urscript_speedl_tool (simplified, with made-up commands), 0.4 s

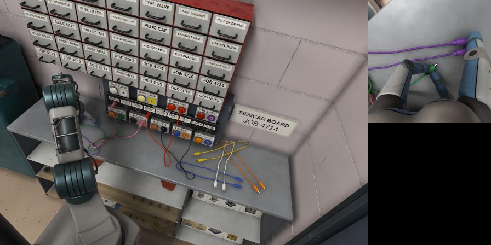R -434 928 859, 0 100 7, 4 -7 100, 7, tips 0 -13 155, 111 0 148, 0 13 157, -106 0 152. Base. Camera 1644, 10 70 71, 99 -14 0

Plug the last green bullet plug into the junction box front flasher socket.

speedl(in_tool([0.006, -0.014, -0.035, 0.00, 0.00, 0.04]), a=5)
rq_move(255)
set_thumb([0.000, 0.000, 0.000])
set_index([-0.010, 0.000, 0.004])
set_middle([0.000, 0.000, 0.000])
set_ring([0.013, 0.000, 0.005])
set_base([0.000, 0.000, 0.000])
